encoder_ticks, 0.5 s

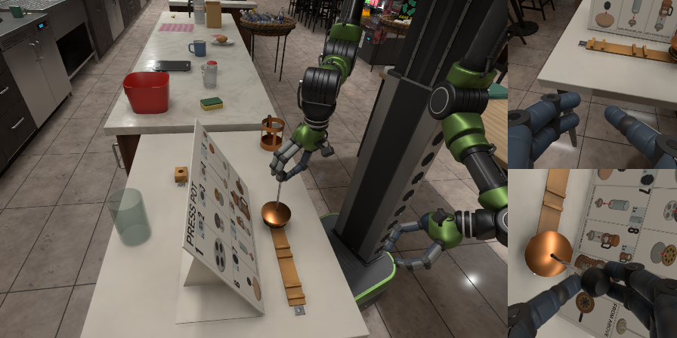R joints -40 18 84 3 -105 38, 529 101 186, 58 3 -82, 82 3 58, 20, tips 0 -18 144, 12 20 146, -12 19 147. L joints 63 -10 84 54 -110 -6, 376 370 92, 80 -19 -57, -24 -97 0, 24, tips 0 21 146, 12 -20 147, -12 -20 146. Torso joints 831. Base. Camera 885 546 642, -41 -67 -62, -88 48 5
1592,2249,3002,2083,851,2485,20,0,-18,144,12,20,146,-12,19,147,2761,1936,3008,2663,797,1983,24,0,21,146,12,-20,147,-12,-20,146,831,0,0,2048

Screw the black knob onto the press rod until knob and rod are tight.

1568,2422,2727,2099,1019,3351,6,0,-6,140,12,8,142,-12,5,142,2760,1935,3009,2664,798,1984,24,0,21,146,12,-20,147,-12,-20,146,831,0,0,2048
